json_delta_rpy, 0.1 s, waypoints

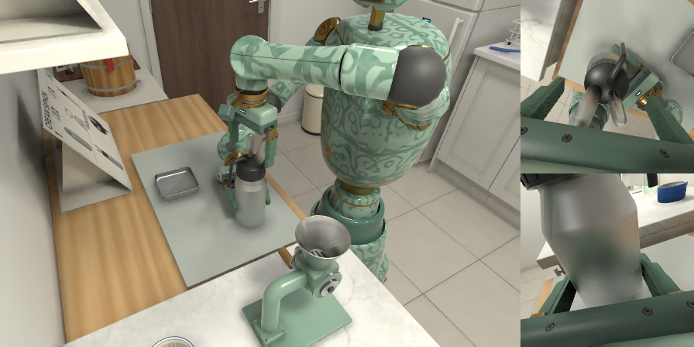R 473 225 75, -5 98 -18, 100 5 0, 78. L 473 220 239, 0 1 -100, 47 -88 0, 110. Base. Camera 632 846 694, -22 -74 -63, -97 26 3

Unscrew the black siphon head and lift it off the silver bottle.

{"right": {"position": {"x": 0.1, "y": 0.5, "z": -0.5}, "rotation": {"roll": -0.1, "pitch": 0.4, "yaw": -0.1}, "grip": 0.62}, "left": {"position": {"x": 0.0, "y": 0.0, "z": -4.0}, "rotation": {"roll": -0.3, "pitch": 0.4, "yaw": -34.3}}, "base": {"forward": 0.2, "left": 0.8, "turn_left": -0.1}}
